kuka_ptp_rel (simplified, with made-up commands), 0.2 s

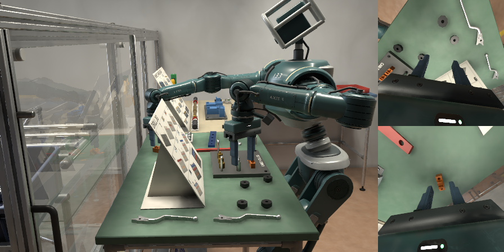R joints 89 7 -98 41 -84 84 -113, 618 -98 48, 0 1 -100, 55 84 0, 40. L joints 84 97 -74 127 96 -97 -21, 297 403 133, 0 0 -100, 79 61 0, 56. Torso joints 370. Base. Camera 427 1428 493, 3 -97 -24, -100 -2 -4

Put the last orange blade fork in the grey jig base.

R: PTP_REL {A1 -1.54, A2 -0.01, A3 -0.42, A4 -0.07, A5 -0.53, A6 -1.56, A7 0.01}
